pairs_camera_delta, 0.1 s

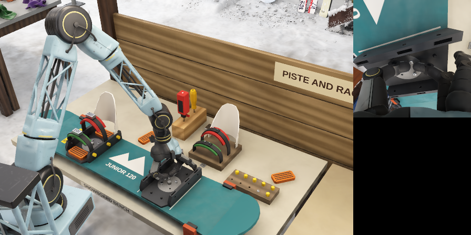R -29 235 1692, 11 86 50, 84 -35 42, 4, tips 0 -16 157, 30 108 169, 0 12 159, -30 109 169. Base. Camera 1239, -6 -81 -58

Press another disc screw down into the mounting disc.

position x=+0 y=-3 z=-2 rotation rx=+0.0 ry=+0.0 rz=+0.1 grip=-2 thumb thumb_x=+0 thumb_y=+1 thumb_z=+0 index index_x=+0 index_y=+8 index_z=-6 middle middle_x=+0 middle_y=-1 middle_z=+0 ring ring_x=+0 ring_y=+8 ring_z=-6 | base forward=+0 left=+0 turn_left=+0.0
